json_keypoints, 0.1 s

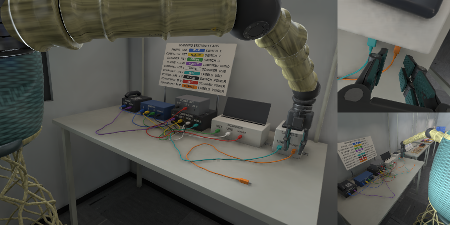R 859 -672 846, 1 0 -100, 6 -100 0, 36. Base. Camera -67 -806 1188, 73 63 -27, 66 -75 4
{"arm": {"points": [857.0, -671.8, 966.4, 857.0, -644.2, 846.4, 860.2, -699.7, 846.5]}, "base": [0.0, 0.0, 0.000]}

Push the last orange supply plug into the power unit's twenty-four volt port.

{"arm": {"points": [818.2, -670.6, 988.4, 820.0, -642.9, 868.4, 819.4, -698.5, 868.4]}}
